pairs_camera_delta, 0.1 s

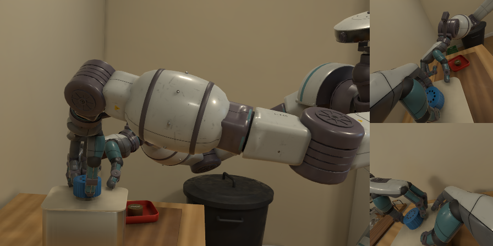R -219 138 1077, 2 66 -75, -100 -6 -8, 45, tips 25 13 153, 23 103 155, 9 54 91. L -218 128 1008, -7 98 18, 43 19 -88, 53, tips 20 -17 153, 30 -91 155, 6 -89 154. Camera 528, 6 -98 -19

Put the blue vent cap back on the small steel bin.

R: position x=-1 y=+6 z=+0 rotation rx=+0.6 ry=+0.1 rz=-0.2 grip=+3 thumb thumb_x=-4 thumb_y=-1 thumb_z=+0 index index_x=-1 index_y=+2 index_z=+0 middle middle_x=+0 middle_y=+0 middle_z=+0 | L: position x=+0 y=+3 z=+2 rotation rx=+0.0 ry=-0.5 rz=-0.1 grip=+1 thumb thumb_x=+1 thumb_y=+0 thumb_z=+0 index index_x=+0 index_y=-1 index_z=+0 middle middle_x=+0 middle_y=-1 middle_z=+0
